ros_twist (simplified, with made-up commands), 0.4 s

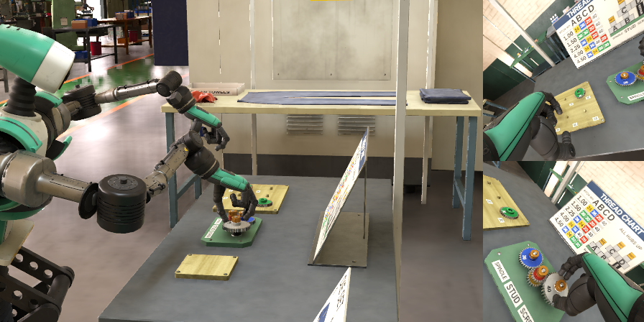R 595 7 63, 7 1 -100, 98 16 7, 36, tips 15 21 124, 24 73 125, 6 72 126, -10 41 63, -22 40 56. L 539 308 158, -1 0 -100, -100 0 1, 21, tips 17 -22 106, 17 -72 108, 6 -44 74, -10 -41 66, -21 -39 60. Camera 497 -1736 619, 6 97 -23, 100 -7 -2

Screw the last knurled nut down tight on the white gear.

right_twist: {linear: {x: 0.000, y: 0.000, z: 0.043}, angular: {x: 0.00, y: 0.02, z: -0.03}}
right_gripper: {position: 0.036}
right_thumb: {thumb_x: 0.000, thumb_y: 0.000, thumb_z: 0.000}
right_index: {index_x: 0.000, index_y: 0.000, index_z: 0.000}
right_middle: {middle_x: 0.000, middle_y: 0.000, middle_z: 0.000}
right_ring: {ring_x: 0.000, ring_y: 0.000, ring_z: 0.004}
right_little: {little_x: -0.001, little_y: 0.000, little_z: 0.005}
left_twist: {linear: {x: 0.000, y: 0.000, z: 0.000}, angular: {x: 0.00, y: 0.00, z: 0.00}}
left_gripper: {position: 0.022}
left_thumb: {thumb_x: 0.000, thumb_y: 0.000, thumb_z: 0.000}
left_index: {index_x: 0.000, index_y: 0.000, index_z: 0.000}
left_middle: {middle_x: 0.000, middle_y: 0.000, middle_z: 0.000}
left_ring: {ring_x: 0.000, ring_y: 0.000, ring_z: 0.000}
left_little: {little_x: 0.000, little_y: 0.000, little_z: 0.000}
